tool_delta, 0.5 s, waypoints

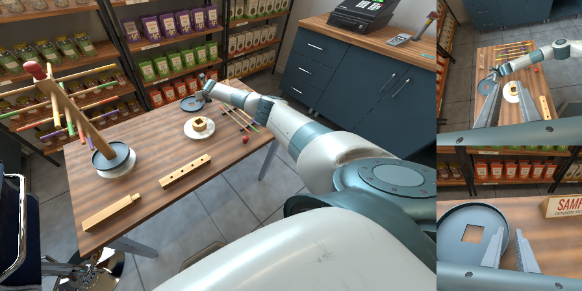R -95 639 866, -23 71 66, 94 -1 34, 22. L -233 80 534, 53 76 37, 57 0 -82, 30. Base. Camera 1422, 0 79 62, 100 0 0

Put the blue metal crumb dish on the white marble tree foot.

R509500491500500500479 L500500500 B500500500
